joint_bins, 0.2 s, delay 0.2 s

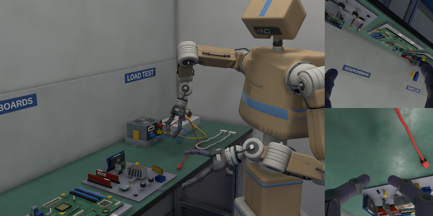R joints 104 -9 128 121 71 -23 47, 374 -345 120, 37 19 -91, -40 92 3, 27, tips 0 -22 146, 0 22 147. L joints -8 15 10 127 -48 -33 -27, 441 216 188, 83 -43 -35, 27 87 -42, 126, tips 0 75 146, 0 -74 147. Torso joints 577. Base. Camera 725 1308 689, -18 -95 -25, -98 19 -2

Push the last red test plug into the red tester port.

113 141 152 111 132 133 76 55 128 128 128 128 128 128 127 127 128 126 130 129 124 255 128 128 128 128 128 128 131 128 128 128
